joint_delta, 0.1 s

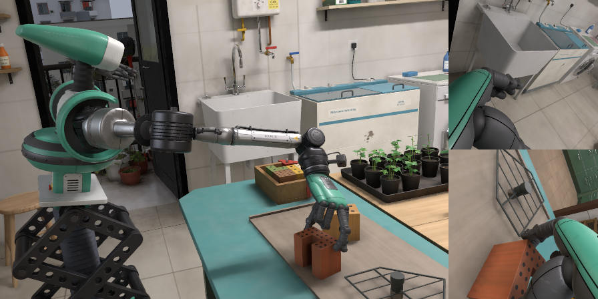R joints 113 68 -118 60 62 -87 74, 466 -675 859, -35 -3 -93, 8 -100 1, 91, tips 15 -7 124, 23 102 125, 7 97 125, -10 40 66, -21 39 60. L joints 5 50 84 131 78 -102 79, 323 485 1175, 76 -47 -45, -50 -87 7, 96, tips 15 12 123, 21 -106 124, 4 -106 125, -13 -107 122, -28 -104 102. Torso joints 187. Base. Camera -52 -1352 1324, 38 88 -28, 90 -42 -8

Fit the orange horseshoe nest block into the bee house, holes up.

R499501501501501500499485t500505501i500500500m500496500r500500500l500501499 L500501500500500500500500 B500500500
